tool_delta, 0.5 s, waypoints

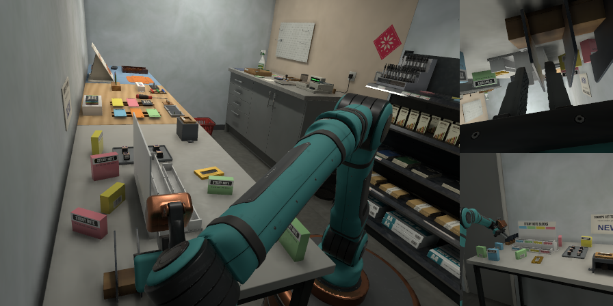R -80 386 417, -30 54 78, -93 0 -36, 22. Base. Camera 453, 4 38 93, 99 -11 0

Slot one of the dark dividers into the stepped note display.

R504500516500500500500 B500500500
